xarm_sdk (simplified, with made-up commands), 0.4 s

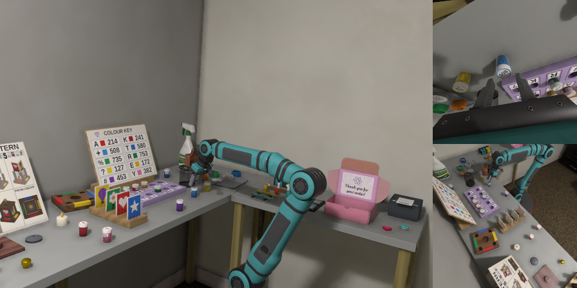R 441 40 1016, 41 4 -91, -10 99 0, 46. Camera -1062 1256 1609, 73 -65 -19, -66 -75 7
arm.set_servo_cartesian([441.4, 39.6, 1015.8, 180.0, 24.5, -174.0])
arm.set_gripper_position(352)

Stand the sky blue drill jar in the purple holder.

arm.set_servo_cartesian([441.1, 39.4, 992.2, 180.0, 24.5, -174.0])
